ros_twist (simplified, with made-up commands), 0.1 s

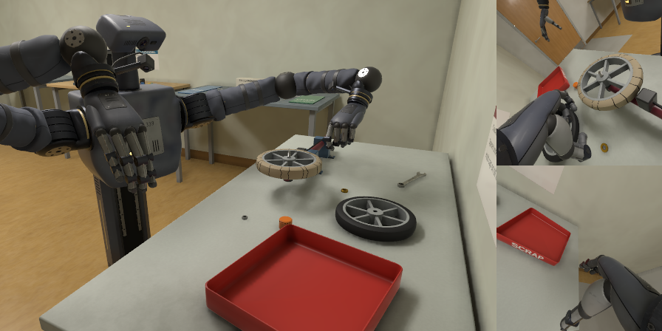R 530 -210 222, 0 0 -100, 100 0 0, 96, tips 15 -12 123, 21 106 124, 4 106 125, -13 107 122, -28 104 102. L 533 392 133, 1 -5 -100, -7 100 -5, 29, tips 16 -16 107, 16 -77 108, 6 -44 74, -10 -40 66, -21 -39 59. Base. Camera 1069 -427 434, -70 62 -35, 66 75 0

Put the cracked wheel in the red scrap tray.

right_twist: {linear: {x: 0.000, y: 0.000, z: 0.000}, angular: {x: 0.00, y: 0.00, z: 0.00}}
right_gripper: {position: 0.096}
right_thumb: {thumb_x: 0.000, thumb_y: 0.000, thumb_z: 0.000}
right_index: {index_x: 0.000, index_y: 0.000, index_z: 0.000}
right_middle: {middle_x: 0.000, middle_y: 0.000, middle_z: 0.000}
right_ring: {ring_x: 0.000, ring_y: 0.000, ring_z: 0.000}
right_little: {little_x: 0.000, little_y: 0.000, little_z: 0.000}
left_twist: {linear: {x: -0.128, y: -0.188, z: 0.019}, angular: {x: 0.00, y: 0.10, z: -0.37}}
left_gripper: {position: 0.029}
left_thumb: {thumb_x: 0.000, thumb_y: 0.000, thumb_z: 0.000}
left_index: {index_x: 0.000, index_y: 0.000, index_z: 0.000}
left_middle: {middle_x: 0.000, middle_y: 0.000, middle_z: 0.000}
left_ring: {ring_x: 0.000, ring_y: 0.000, ring_z: 0.000}
left_little: {little_x: 0.000, little_y: 0.000, little_z: 0.000}
cmd_vel: {linear: {x: 0.000, y: 0.000}, angular: {z: 0.00}}
